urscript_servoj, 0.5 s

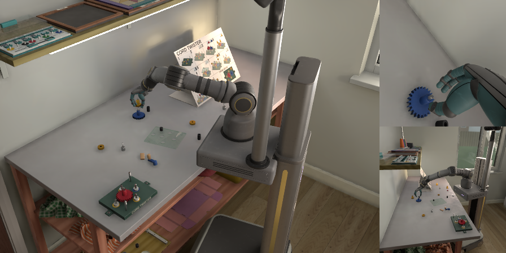R joints -22 71 -60 85 104 42 -68, 609 -144 68, 0 0 -100, 99 -14 0, 29, tips 13 19 105, 20 60 105, 5 61 106. Torso joints 568. Base. Camera -271 1338 1110, 31 -76 -57, -92 -38 0
servoj([-0.3823, 1.2357, -1.0508, 1.4881, 1.8209, 0.7384, -1.1947])
rq_move(163)
set_thumb([0.013, 0.019, 0.105])
set_index([0.020, 0.060, 0.105])
set_middle([0.005, 0.061, 0.106])
set_torso([0.568])
set_base([0.000, 0.000, 0.0000])

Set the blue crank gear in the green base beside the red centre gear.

servoj([-0.3559, 1.3198, -1.0103, 1.4386, 1.8993, 0.7067, -1.2180])
set_thumb([0.013, 0.018, 0.105])
set_middle([0.005, 0.060, 0.106])
set_base([0.000, 0.000, 0.0003])
